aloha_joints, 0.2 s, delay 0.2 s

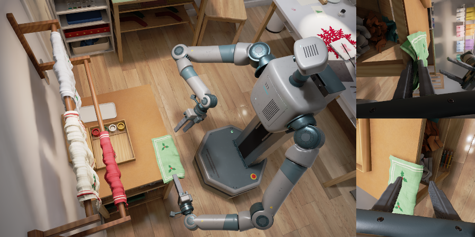R joints 62 37 -90 138 -151 94 6, 502 -111 87, 53 10 -84, -85 1 -53, 60. L joints 39 35 -57 62 -41 68 -16, 610 124 6, -2 -98 -20, 0 -20 98, 11. Torso joints 709. Base. Camera 899 432 1448, -26 -40 -88, -93 34 13
[0.675, 0.613, -0.995, 1.087, -0.707, 1.179, -0.281, 0.09, 1.076, 0.650, -1.571, 2.404, -2.630, 1.635, 0.099, 0.47, 0.709, 0.000, 0.000, 0.000]

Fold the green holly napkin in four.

[0.673, 0.612, -0.993, 1.087, -0.707, 1.179, -0.289, 0.00, 1.076, 0.650, -1.571, 2.404, -2.630, 1.635, 0.099, 0.47, 0.709, 0.000, 0.000, 0.000]
